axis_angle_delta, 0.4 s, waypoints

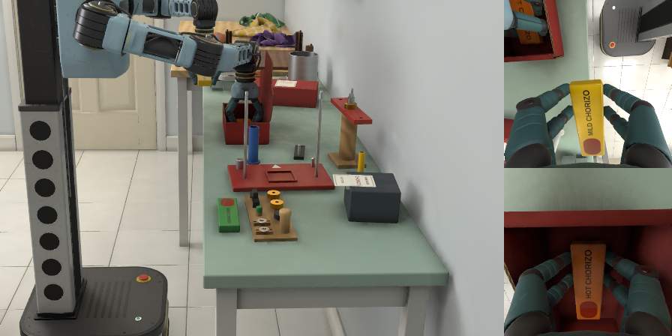R 462 89 20, 0 0 -100, 100 -1 0, 40, tips 18 -27 131, 19 28 131, -19 28 131, -19 -27 131. L 343 219 127, 0 0 -100, -100 7 0, 40, tips 19 26 131, 19 -30 131, -19 -27 131, -19 29 131. Base. Camera 307 -1964 644, 8 93 -35, 100 -8 2

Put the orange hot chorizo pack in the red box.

right position: -0.6 -0.4 5.9; gripper: 4.9; thumb: 0.0 -0.6 0.0; index: 0.0 0.6 0.0; middle: 0.0 0.6 0.0; ring: 0.0 -0.6 0.0
left position: 0.0 0.0 0.0; rotation: 0.98 -0.11 -0.16 0.1; gripper: 2.5; thumb: 0.0 -0.8 -0.2; index: 0.0 1.4 -0.2; middle: 0.0 1.3 -0.3; ring: 0.0 -1.4 -0.3
base: 0.0 0.0 0.0
